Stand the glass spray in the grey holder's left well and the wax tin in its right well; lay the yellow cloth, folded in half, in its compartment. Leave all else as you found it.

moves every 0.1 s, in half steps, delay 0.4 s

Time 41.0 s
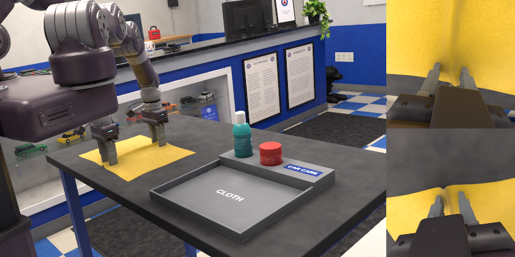C517 R458609581501600500563499423022e452509526 L419608549500600500563500423032e413482544

R500498498 L500498500
hold
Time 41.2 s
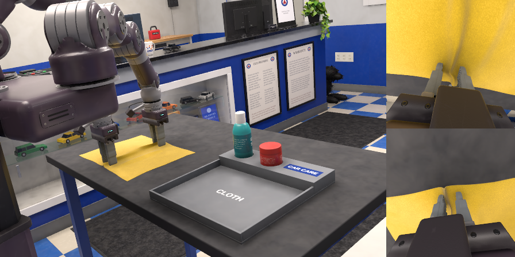C517 R458609581501600500563499423014e452509526 L419608549500600500563500423023e413482544

R500500500500500500503 L500500498
hold
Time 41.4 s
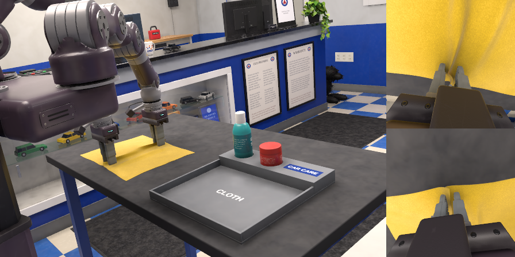C517 R458609581501600500563499423014e452510526 L419608549500600500563500423015e413482544

hold
L498500498500500500503
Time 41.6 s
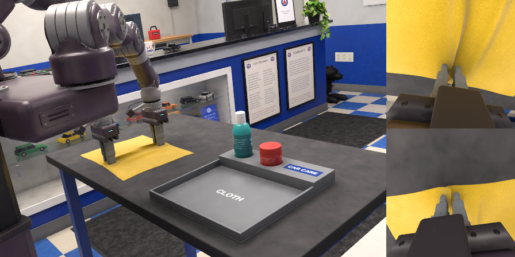C517 R458609581501600499563499423013e452509526 L419608550500600499563500423015e413481544

R500498498500500500492 L500500498500500500493
R500498498500500500492 L500500498500500500491
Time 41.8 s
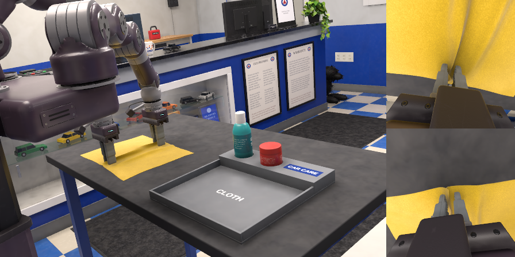C517 R458609581501600499563499423017e452509526 L419608549500600499563500423015e413481544

R499496496500500500495 L500498498500500500495
R499494496 L500496498
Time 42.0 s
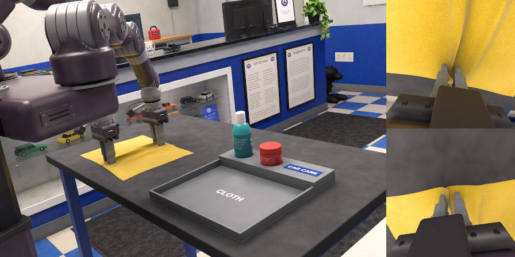C517 R458609581501600499563499423016e452509526 L419608549500600499563500423017e413481544

R500486498 L499488496
R499468494 L499470496
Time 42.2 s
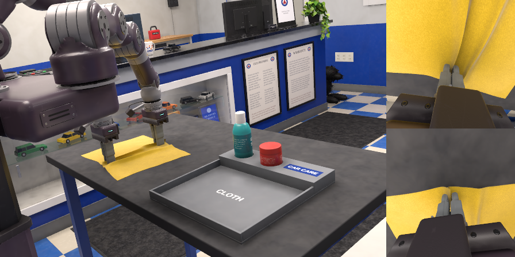C517 R458609581501600499563499423007e452509526 L419608549500600499563500423007e413481544

R500448490 L501450492
R504432487 L502432488
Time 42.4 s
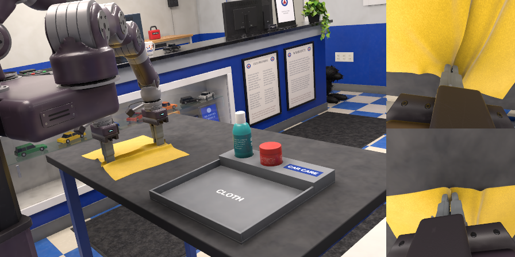C517 R458608581501600499563499423007e452509526 L419608549500600499563500423002e413481544

R509422480500502500500 L506422485500502500500
R519414467500510500500 L507418483500510502500
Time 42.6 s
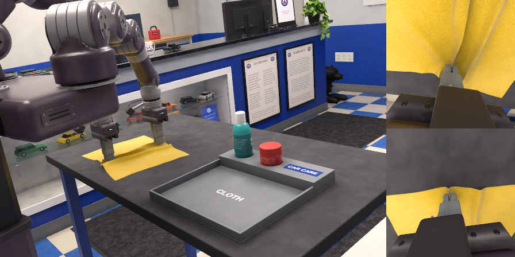C517 R458605581501600499563499423002e452505527 L419605549500600499563500423002e413478544

R530412455500518500500e511444490 L509416480500518502500e512420486
R536412446498522500500 L514416476500522500500
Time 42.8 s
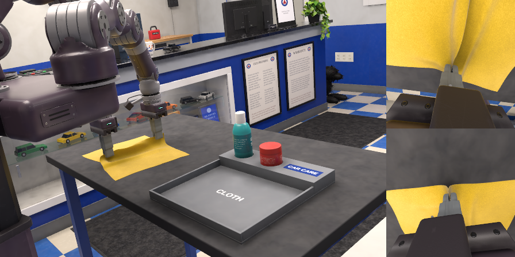C517 R458599580501600500563499423002e452497527 L419598548500600500563500423002e413471543

R541416437500522500500 L520420469500522500500
R546424432498522500500 L525426464498520500500
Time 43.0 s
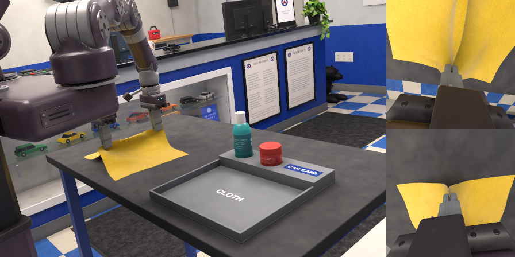C517 R460590577501600500561500421002e453486525 L420589547500600500561500421002e413463540

R550430428498522500500e532404469 L528434461498522500500e497442456
R550444428498528500500e532416469 L525450468498528500500e485462456
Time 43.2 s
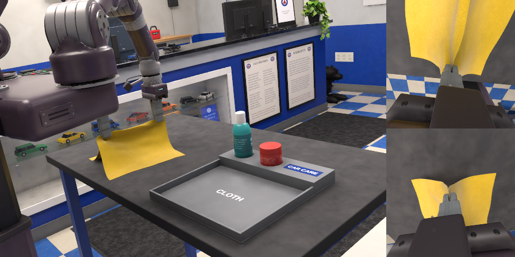C517 R465578571501600500553500415002e455477520 L422578544500600500553500415002e414453539

R547456424498532500500 L527458476498534500500e489472465
R547464424498536500500 L528464482500536500500
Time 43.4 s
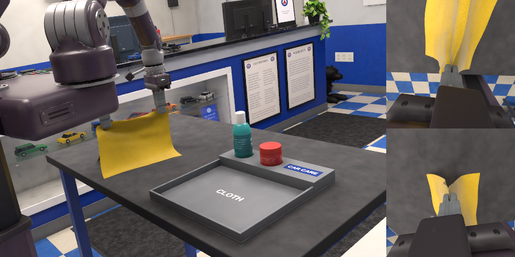C517 R470571564501600500546500411002e458468515 L425570541499600500547501412002e415445535

R546470420498538500500 L530470483500536500500
R546476418498538500500 L534474483500536500500
